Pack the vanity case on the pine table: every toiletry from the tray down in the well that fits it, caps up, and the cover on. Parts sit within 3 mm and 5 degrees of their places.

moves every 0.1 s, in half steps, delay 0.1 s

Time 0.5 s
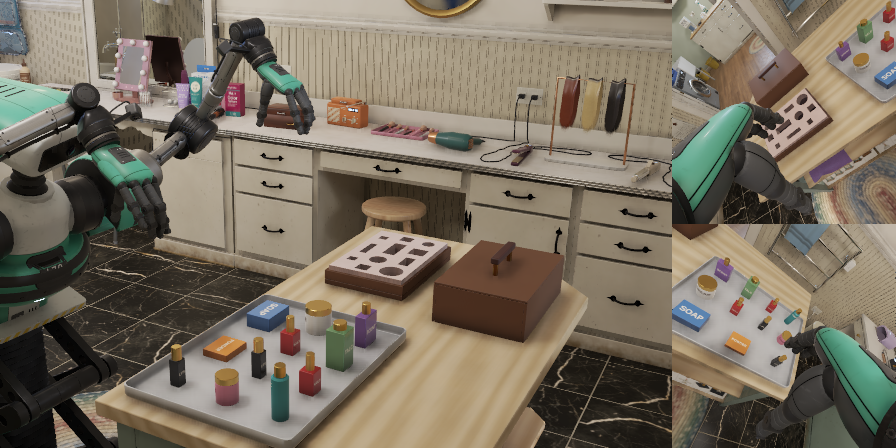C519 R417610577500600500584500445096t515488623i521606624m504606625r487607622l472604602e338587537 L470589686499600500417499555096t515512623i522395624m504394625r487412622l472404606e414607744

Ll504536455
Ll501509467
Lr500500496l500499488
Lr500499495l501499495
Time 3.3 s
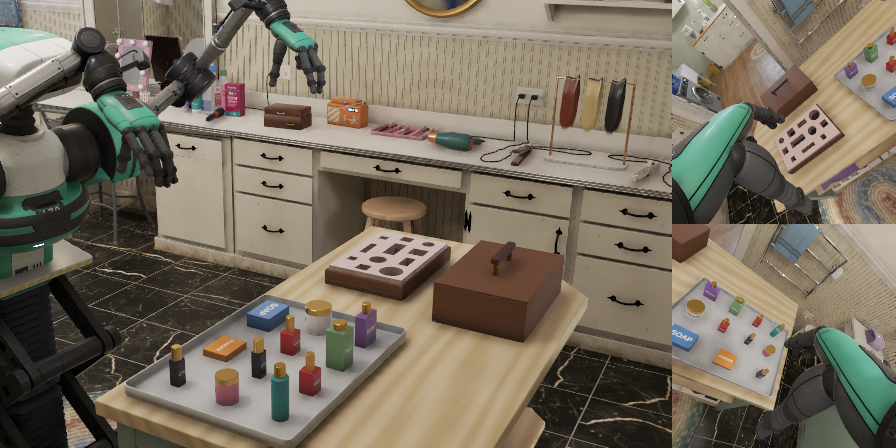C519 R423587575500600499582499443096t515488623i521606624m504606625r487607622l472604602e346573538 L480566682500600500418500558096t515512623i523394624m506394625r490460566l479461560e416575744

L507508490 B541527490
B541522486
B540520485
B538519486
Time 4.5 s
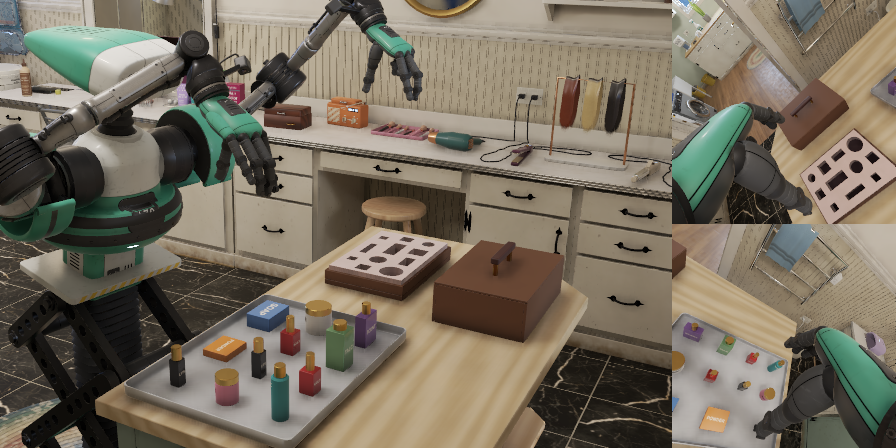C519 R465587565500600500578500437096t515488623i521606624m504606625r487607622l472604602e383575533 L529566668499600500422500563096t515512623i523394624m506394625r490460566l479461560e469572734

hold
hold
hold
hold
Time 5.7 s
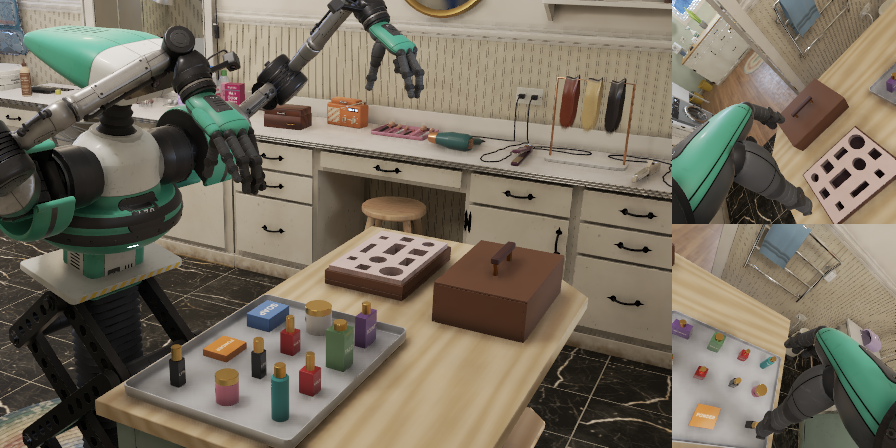C519 R459584558500600499576500435096t515488623i521606624m504606625r487607622l472604602e375573531 L530567673500600500426500568096t515512623i523394624m506394625r490460566l479461560e470575735

R448474432502508501500 L511606522500510500500
R449476430500508500500 L510612514500508500500
R449476430499506502500 L507614507502506501500e540652457
R446476431499506502500 L504614505503504500500e507618473
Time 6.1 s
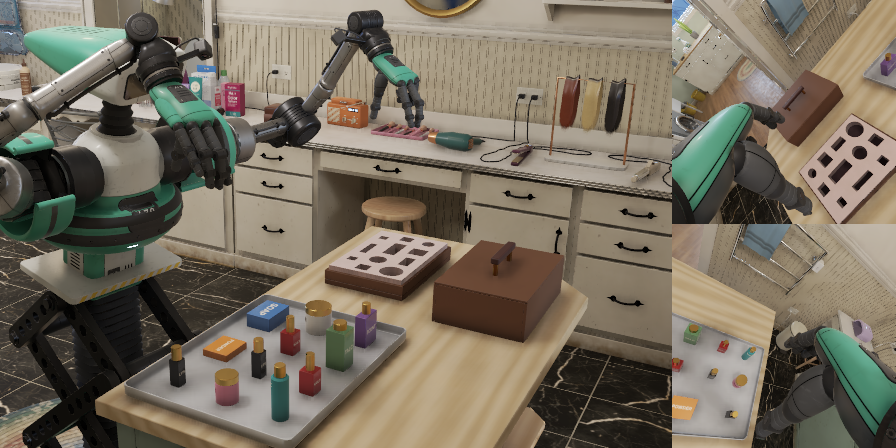C519 R448578545500600500573500432096t515488623i521606624m504606625r487607622l472604602e364575528 L532585679501600498431502573096t515512623i523394624m506394625r490460566l479461560e480605734

R443474431500508500500 L500614507504502501500e477588498
R442474433500508500500 L500614507502502501500e462574510
R446472433500508500500 L501612506502502501500e455566512
R449474433499506502500 L502612504e457566502
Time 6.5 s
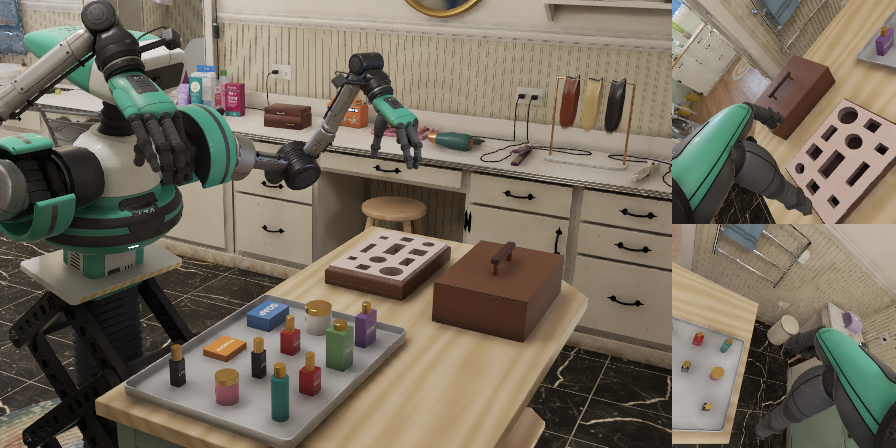C519 R436572531500600500570500428096t515488623i521606624m504606625r487607622l472604602e354577527 L533608680501600499433502574096t515512623i523394624m506394625r490460566l479461560e477628730

R448476432499506502500 L503604500
R448476432500508500500 L501590498
R448478432500508500500 L501566498
R452478440499506502500 L500542500
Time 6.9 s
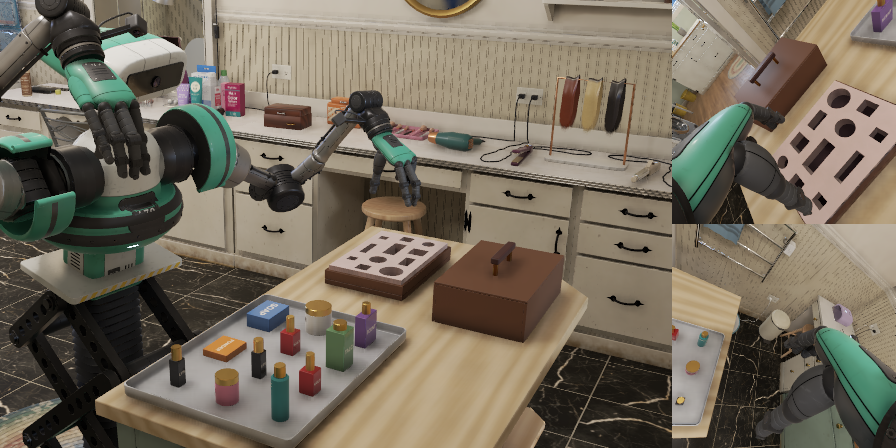C519 R425566517500600500566500425096t515488623i521606624m504606625r487607622l472604602e348578528 L533629680501600499433501575096t515512623i523394624m506394625r490460566l479461560e468642730

R464484453499504502500 L501520498
R479492471
R491498484500502500500
hold
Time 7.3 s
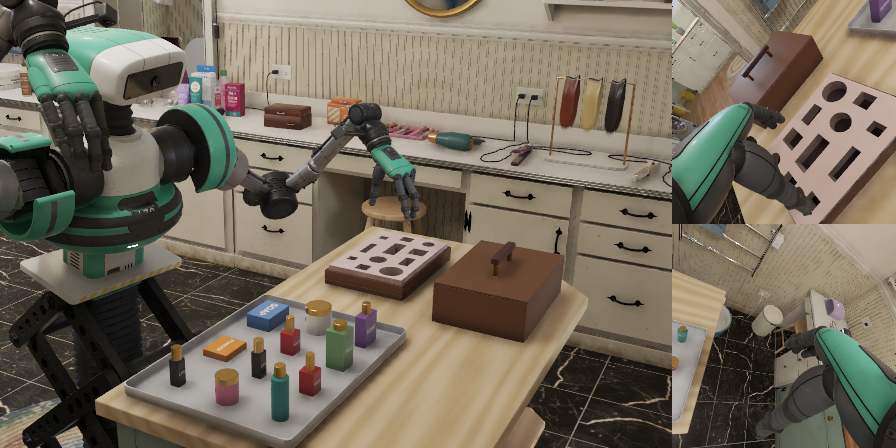C519 R417562508500600500564500423096t515488623i521606624m504606625r487607622l472604602e345578528 L533634681501600499433501575096t515512623i523394624m506394625r490460566l479461560e466645729

hold
hold
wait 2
R505506496 L504506498
hold
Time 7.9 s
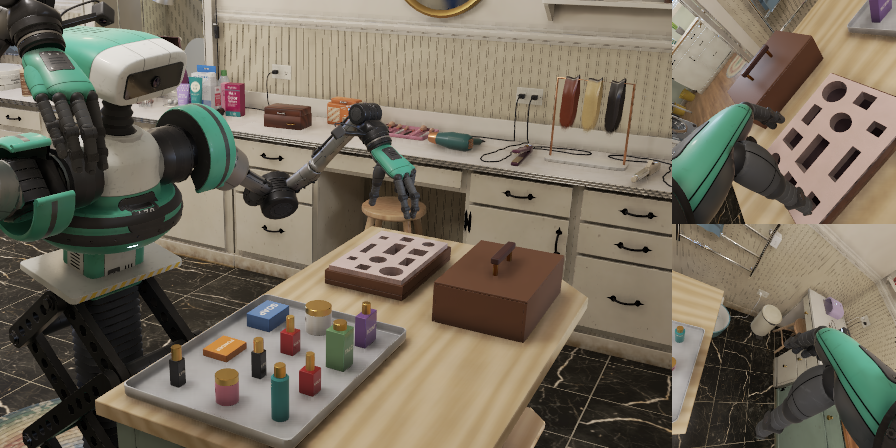C519 R417562507500600500563500423096t515488623i521606624m504606625r487607622l472604602e345578528 L533634680501600499433501575096t515512623i523394624m506394625r490460566l479461560e466645729

hold
hold
L500492493
L497478483t500497501i500506501m500503500
L490466459500502500500t500492501i500511501m500508500
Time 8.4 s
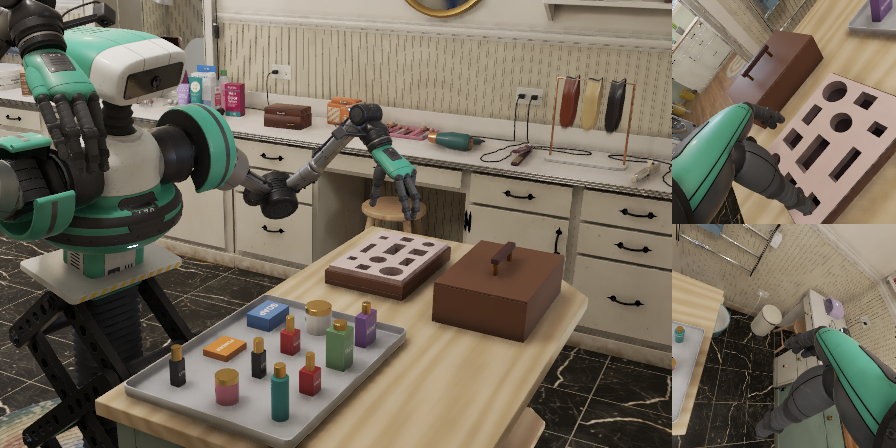C519 R417562507500600500563500423096t515488623i521606624m504606625r487607622l472604602e345578528 L533634680500600499433501575096t515512623i523394624m506394625r490460566l479461560e466644729

L482464431t500488501i500514500m500512500
L475468407500504500500t500488500i501512500m500512500
L471476395500504500500t500489500i501512500m500512500
L468482388498504499500t500488500i500513500m500512500
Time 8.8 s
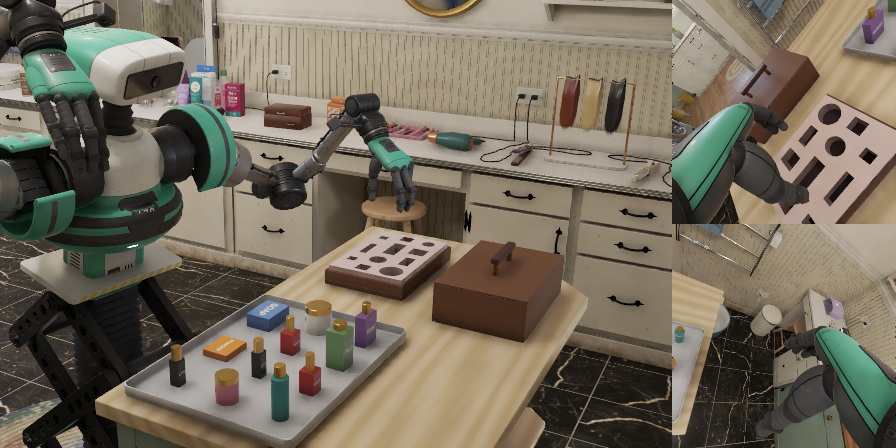C519 R417562507500600500563500423096t515488623i521606624m504606625r487607622l472604602e345578528 L530626668500600500435500576077t515500624i523410625m506406625r490460566l479461560e472637729

L469488391498504499500t500486500i500512500m500512500e539414507
L475494410t500488500i500512500m500512500
L481500433497502500500t500490500i500505500m500512500
L484500443t500492500i500504500m500505500e516438501
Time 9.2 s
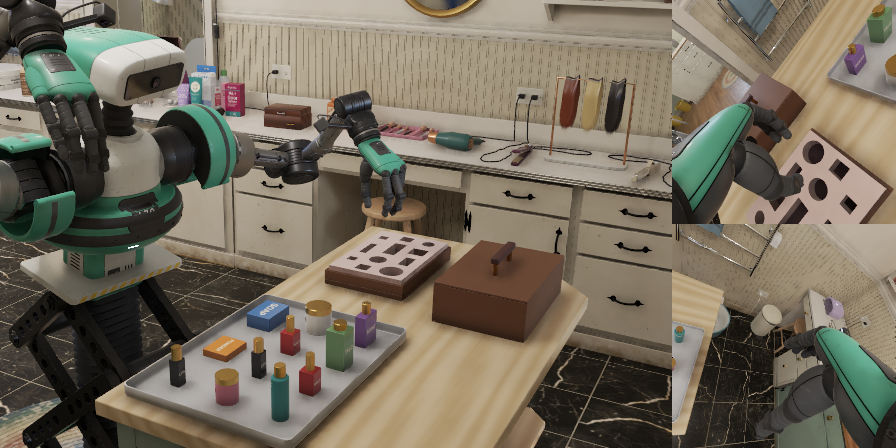C519 R417562507500600500563500422096t515488623i521606624m504606625r487607622l472604602e346579528 L523623645501600501436500577042t515483624i524428625m506424625r490460566l479461560e480618731

L484500445497504500500t500497500m500504500e520454489
L484502435t500497500e536502455
L479502415497504500500t500495499i499504499m500505499r500500499l500500499e553546413
L471504395t500498500i500501500m500501500r500499500l501500500e558556385
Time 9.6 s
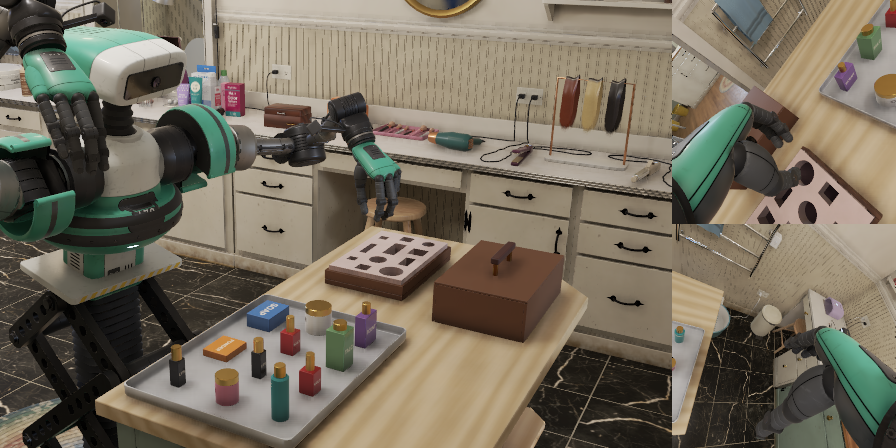C519 R417562507500600500563500423096t515488623i521606624m504606625r487607622l472604602e345578528 L520623636501600500437500578033t515478624i524430625m506429625r490460566l479461560e484614727

L467502387500504500500i500499500l500500501
L465504386500504500500t500502500r500500501l500500501
L465508386498504499500t500501500
L467510387498504499500
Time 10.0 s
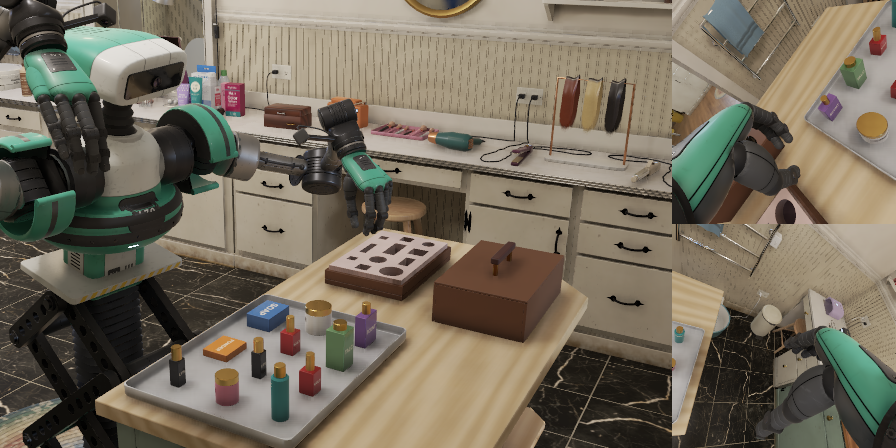C519 R418562507500600500563500423096t515488623i521606624m504606625r487607622l472604602e345578528 L514623614500600500440500580031t515476624i524430625m506430625r490460566l479461560e495624703

L467512387498504499500
L467514389500504500500
L467516389498504499500
L468516388498504499500
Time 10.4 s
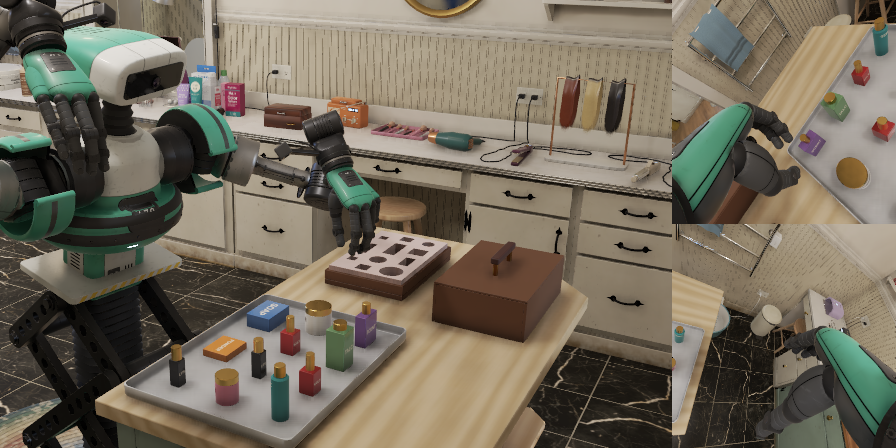C519 R417562507500600500563500423096t515488623i521606624m504606625r487607622l472604602e345578528 L507625591500600500442500581031t515476624i524430625m506430625r490460566l479461560e498625681

L468520388498504499500
L468524388498504499500
L467528389497504500500
L469530391497504500500
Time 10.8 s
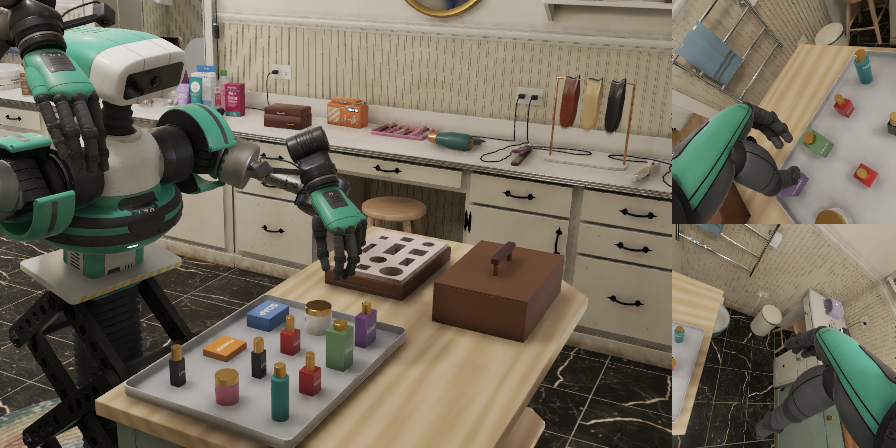C519 R417562507500600500563500422096t515488623i521606624m504606625r487607622l472604602e345578528 L500628568500600500444500583031t515476624i524430625m506430625r490460566l479461560e495624661

L471536392497504500500
L473542398498504499500
L477552411e465490439
L484552433497502500500
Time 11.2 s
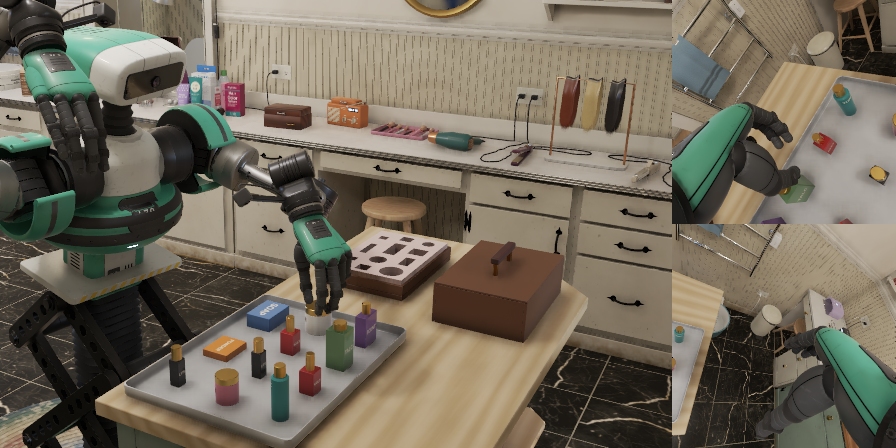C519 R417562507500600500563500422096t515488623i521606624m504606625r487607622l472604602e345578528 L494634546500600500447500585031t515476624i524430625m506430625r490460566l479461560e487623644

L492546463
L500534486
L504522498
hold
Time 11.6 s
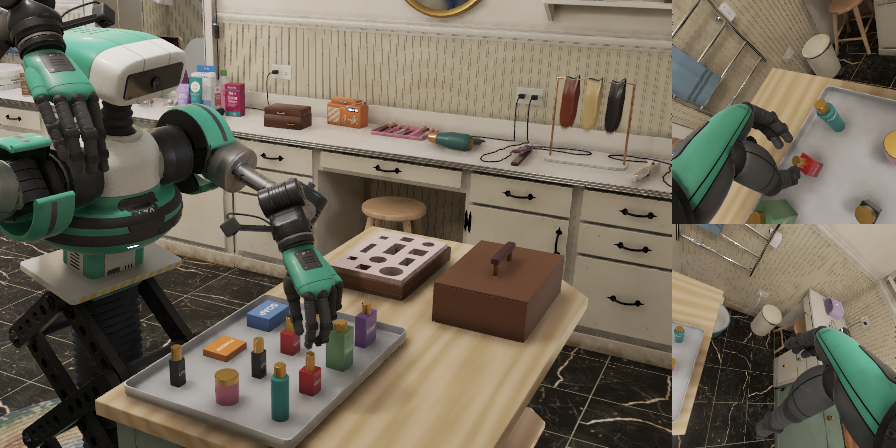C519 R417562506500600500563500423096t515488623i521606624m504606625r487607622l472604602e345578528 L491642537500600500447500585031t515476624i524430625m506430625r490460566l479461560e483623638

hold
hold
Le506484502
Le519462508
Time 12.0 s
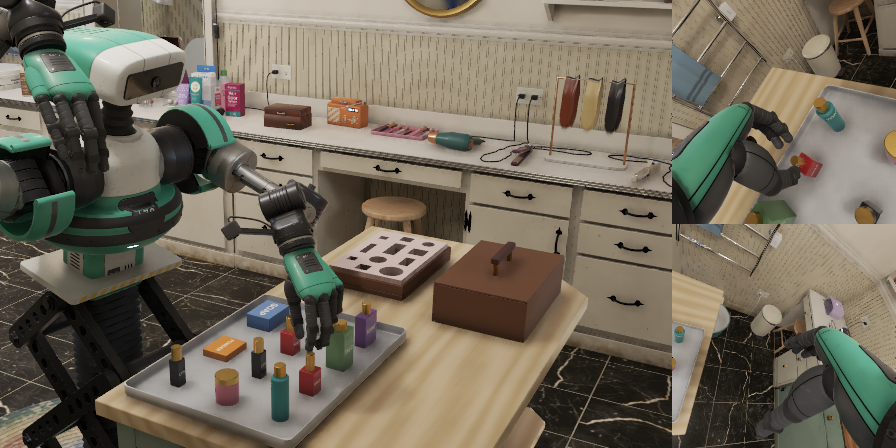C519 R417562507500600500563500423096t515488623i521606624m504606625r487607622l472604602e345578528 L491643537500600499447501585031t515476624i524430625m506430625r490460566l479461560e483624639

Le526442511
L503504500e525436513
Le521432512
Le516430509
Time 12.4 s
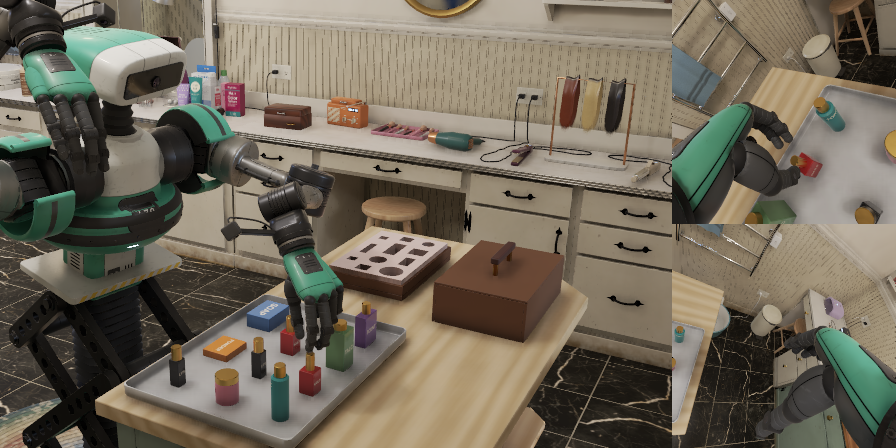C519 R417562507500600500563500423096t515488623i521606624m504606625r487607622l472604602e345578528 L491643537500600499447501585031t515476624i524430625m506430625r490460566l479461560e487615641

Le510430507
Le505430506
L503502500e499428504
L504506501e497444500
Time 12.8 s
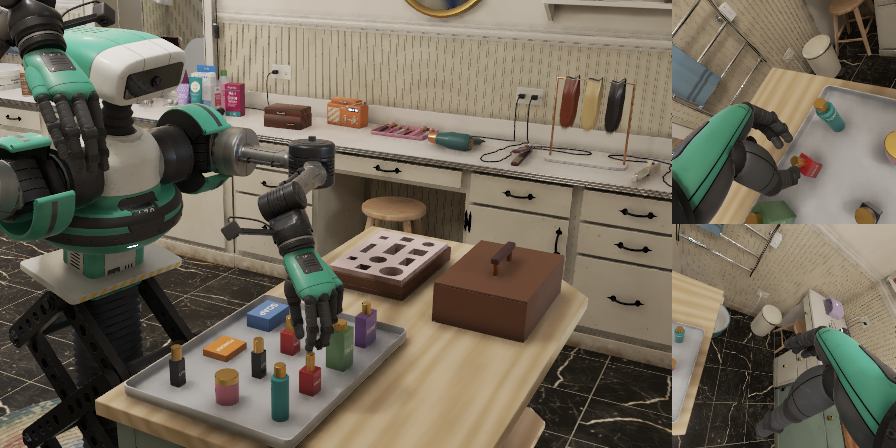C519 R417562507500600500563500423096t515488623i521606624m504606625r487607622l472604602e345578528 L491643537500600499447501585031t515476624i524430625m506430625r490460566l479461560e490602642

L503502500e497464500
L502506501502500501500
hold
hold
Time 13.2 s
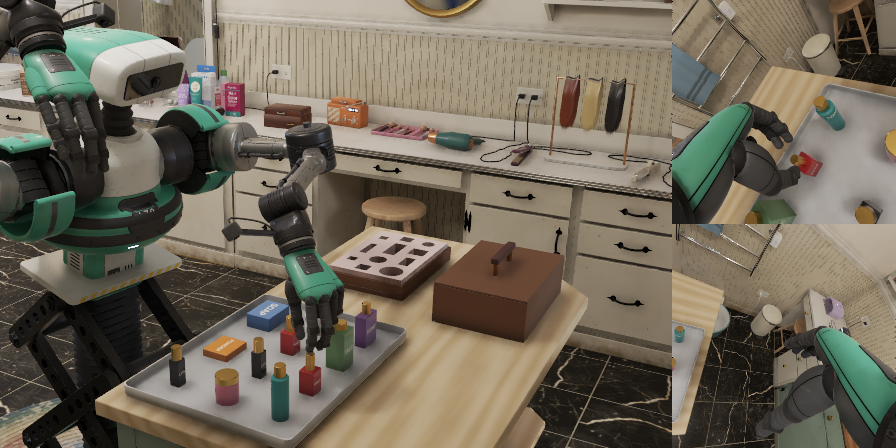C519 R417562507500600500563500422096t515488623i521606624m504606625r487607622l472604602e346579528 L491643537500600499447500585031t515476624i524430625m506430625r490460566l479461560e489594643

hold
L501512498
L503524500500498500500
L504538501
L504544501500496500500t500497500i500502500m500503500
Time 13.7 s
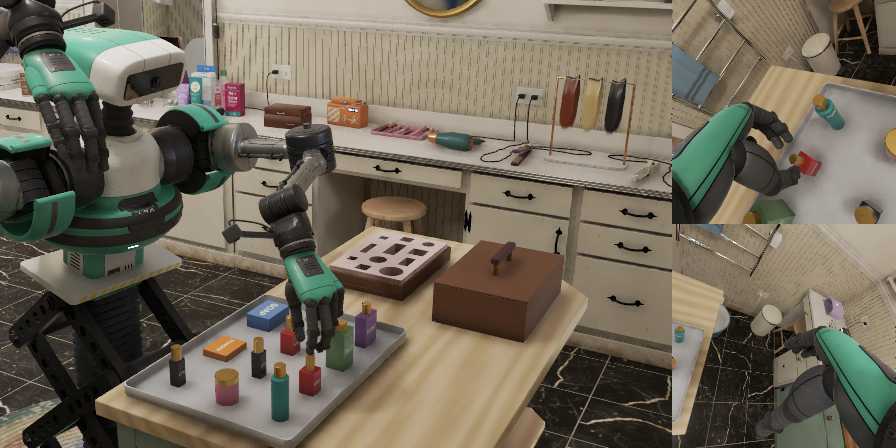C519 R417562507500600500563500423096t515488623i521606624m504606625r487607622l472604602e346578528 L491646537500600499447500584031t515476624i524430625m506430625r490460566l479461560e489596643

L504540501t500492500i500508500m500508500
L502528501t500488500i500511500m500512500
Lt500494500i500506500m500502500
L501506498t501491498i499504499m500504498r500500499l500500499
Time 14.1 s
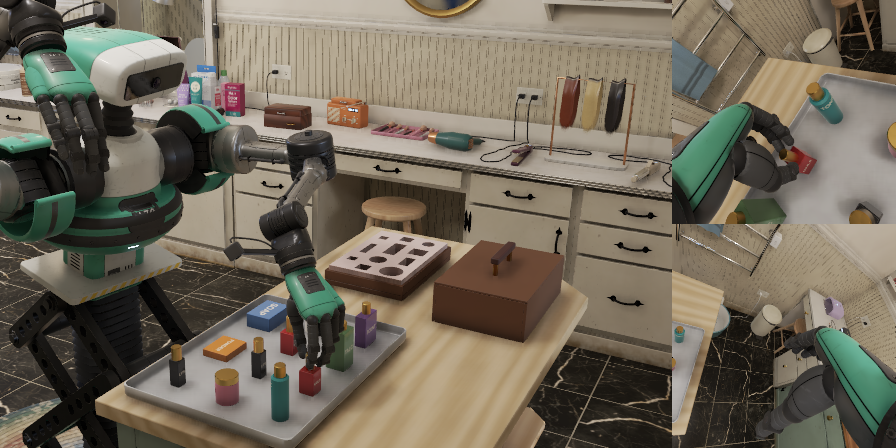C519 R417562507500600500563500423096t515488623i521606624m504606625r487607622l472604602e346578528 L492652538500600499445500584013t515467624i524439625m506440626r490460566l479461560e490599643

Lt502480492i498509496m500511495r500500497l500500497
L501504498t503470486i498515494m499517492l501500497
Lt503471485i498515494m499516492r500500497
Lt503472486r500500497l501499497
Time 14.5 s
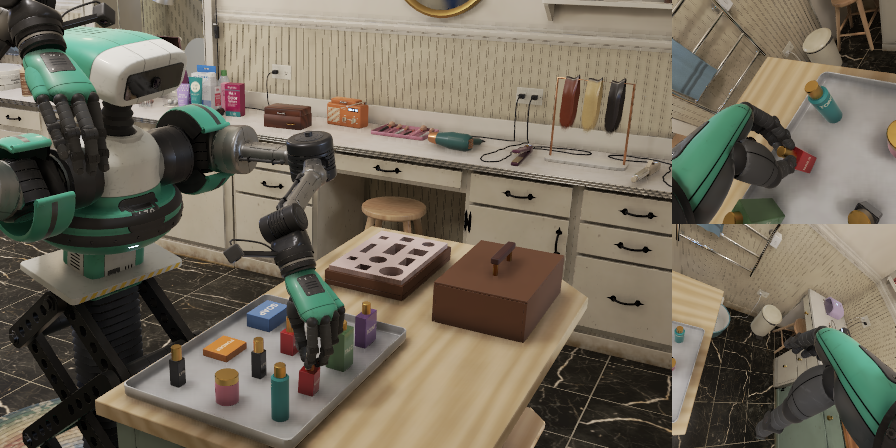C519 R417562507500600500563500423096t515488623i521606624m504606625r487607622l472604602e346578528 L492652537500600499445501584006t516462623i523442624m506441624r490460564l479461558e490599643

Lt502474487m501516492r500500497
L501502498r500500497l500500498
L501492498t501475488r500500497l500500498
L501478498t501476489i497511496m498515493l500500498
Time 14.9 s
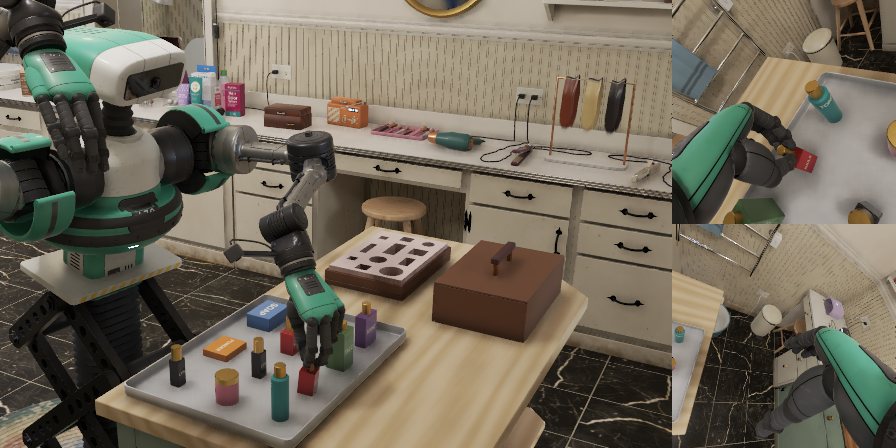C519 R417562507500600500563500423096t515488623i521606624m504606625r487607622l472604602e346578528 L492652537500600499445501584004t517461623i524443624m508440625r491460560l479460555e490599643

L504452505t500478490i497510496r500499498l500499498
L506430516t500479491i497509496m498514493l500499498e506462519
L510416534t500481492r499499498e512448535
L514416554t499482492i498509497r499499499l500499499
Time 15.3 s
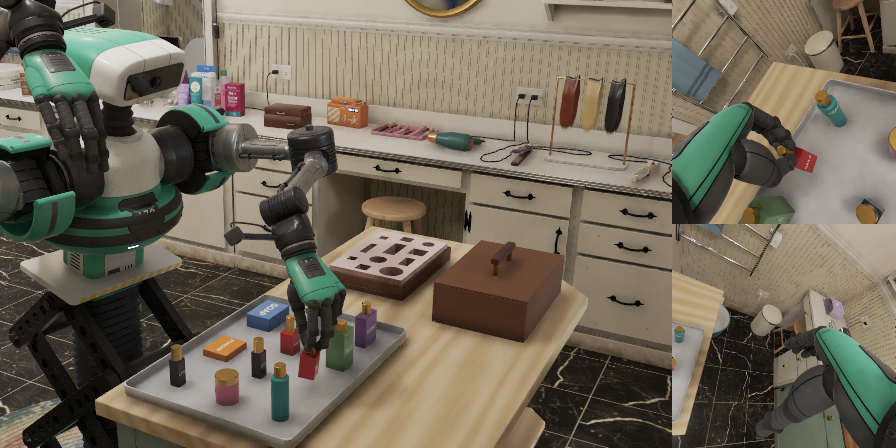C519 R417562506500600500563500423096t515488623i521606624m504606625r487607622l472604602e346578528 L492643539500600499445501584005t517461623i524443624m507440625r491459558l479459552e490595644

L518426571
L524440585t499481492r500498499
L527456594
L527466602
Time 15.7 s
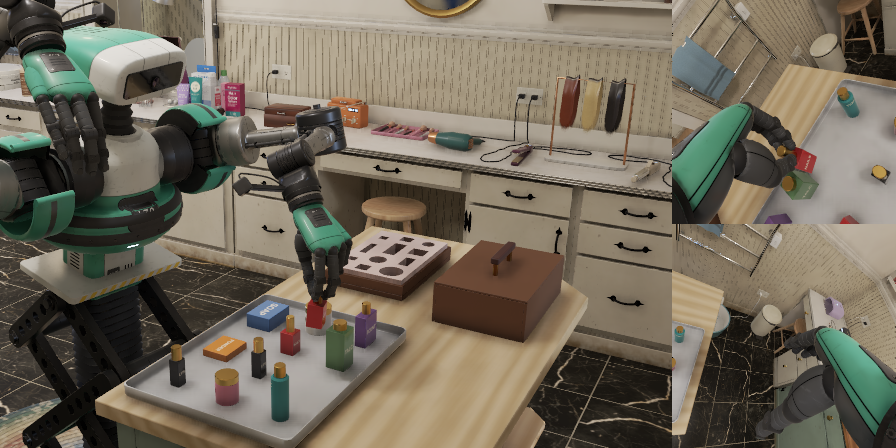C519 R417562507500600500563500423096t515488623i521606624m504606625r487607622l472604602e345578528 L495627552500600499445501584005t517461623i524443624m507441625r490458556l478458551e495587658

L527476604e518492603
L528482607e512496606
L528490607e505500608
L528494607
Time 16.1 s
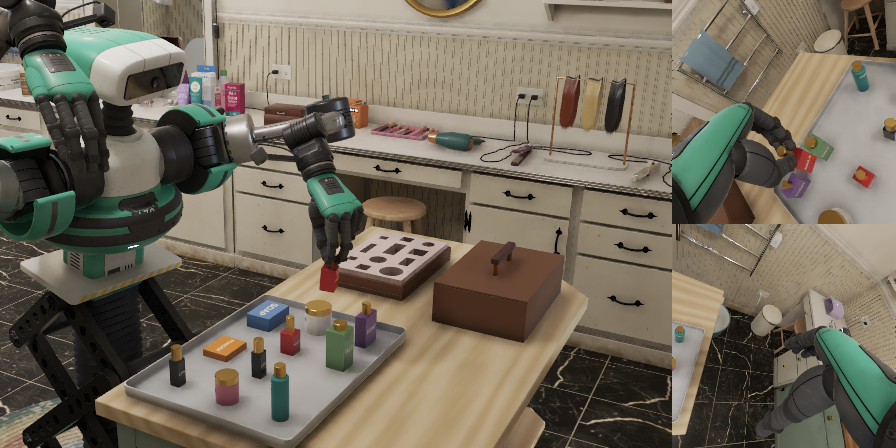C519 R417562507500600500563500423096t515488623i521606624m504606625r487607622l472604602e345579528 L500621574500600498445502584005t517461623i524443624m507441625r490457556l478458551e499586678

L528500607
L528506607t499482493i498508497
L527510609
L529514608
